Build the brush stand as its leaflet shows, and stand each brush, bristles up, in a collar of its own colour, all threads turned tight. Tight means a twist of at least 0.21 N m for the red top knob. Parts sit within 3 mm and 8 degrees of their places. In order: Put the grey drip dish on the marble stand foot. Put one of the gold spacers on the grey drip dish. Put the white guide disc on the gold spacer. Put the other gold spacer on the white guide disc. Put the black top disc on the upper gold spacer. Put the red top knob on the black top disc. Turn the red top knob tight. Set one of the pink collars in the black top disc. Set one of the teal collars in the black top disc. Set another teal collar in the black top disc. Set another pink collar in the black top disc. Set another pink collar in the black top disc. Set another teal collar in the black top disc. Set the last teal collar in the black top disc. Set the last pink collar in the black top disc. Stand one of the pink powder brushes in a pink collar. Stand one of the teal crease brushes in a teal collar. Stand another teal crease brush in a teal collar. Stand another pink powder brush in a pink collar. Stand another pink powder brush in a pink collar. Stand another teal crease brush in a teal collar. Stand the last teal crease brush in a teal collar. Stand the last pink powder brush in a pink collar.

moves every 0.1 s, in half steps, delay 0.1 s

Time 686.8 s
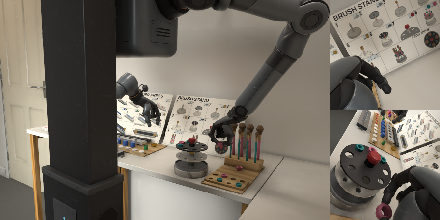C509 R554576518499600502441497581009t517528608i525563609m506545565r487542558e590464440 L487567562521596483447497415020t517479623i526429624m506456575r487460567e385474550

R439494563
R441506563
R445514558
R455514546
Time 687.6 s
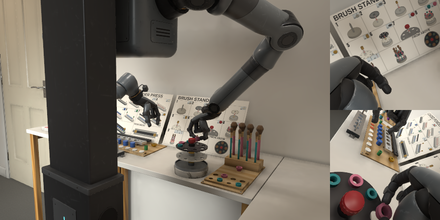C509 R536577538499600502441497581009t517528608i525563609m506545565r487542558e583474456 L487567562521596483447497415020t517479623i526429624m506456575r487460567e385474550

R500500498
R498502498
R498510498497500495500
R499518496496500491500
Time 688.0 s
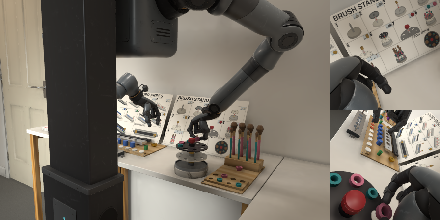C509 R536578538499600502441498581009t517528608i525563609m506545565r487542558e583474456 L487567562521596483447497415020t517479623i526429624m506456575r487460567e385474550

R498518498
R498516498
hold
R500502500
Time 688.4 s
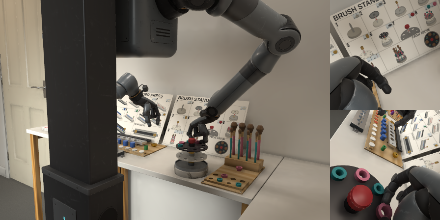C509 R535581537502600500441501581009t517528607i525563609m506545565r487542558e582477457 L487567562521596483447497415020t517479623i526429624m506456575r487460567e385474550

hold
hold
R500502500i500497499
Rt500501500i500499500
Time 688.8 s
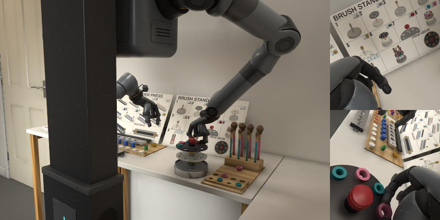C509 R535581537503600501441501581009t517528607i525563609m506545565r487542558e582477457 L487567562521596483447497415020t517479623i526429624m506456575r487460567e385474550

Rt500499500i500501500
R500502500498500500500t500498500
Rt500498500i500502500
R500498500t500497500i500503500
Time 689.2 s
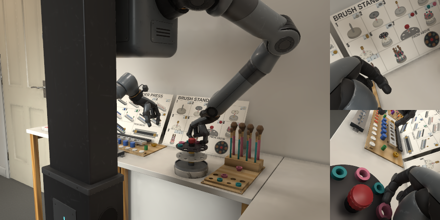C509 R535582537503600500441502581011t517526608i525564609m506545565r487542558e582477457 L487567562521596483447497415020t517479623i526429624m506456575r487460567e385474550

R500486498t500495500i500505500
R501472496500502500500t500498500m500500502r500500501
R507468487502514500500t500498500i500504500m500499505r500499504
R517472477502530500500t501500500m500500506r500498506
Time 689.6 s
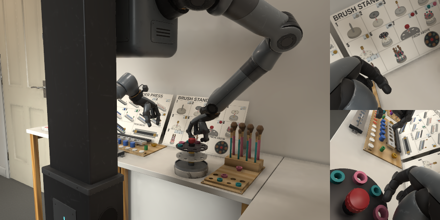C509 R536578537503600500443502582017t516523608i526568609m506545566r487542559e583475456 L487567562521596483447497415020t517479623i526429624m506456575r487460567e385474550

R526486463502546500500m500500506r500498506
R532496454502556500500m500500505r500499504
R535502450502560498500r500500503
R535504452502562498500
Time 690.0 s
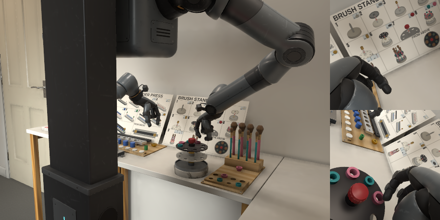C509 R541575529502600501475500597018t517522608i526570609m506544573r487540565e583485435 L487567562521596483447497415020t517479623i526429624m506456575r487460567e385474550

R532510456502562500500m500500501e468546421
R529516459502562500500e464542439
R526524463502562498500e456544450
R524530464502560498500e451546461
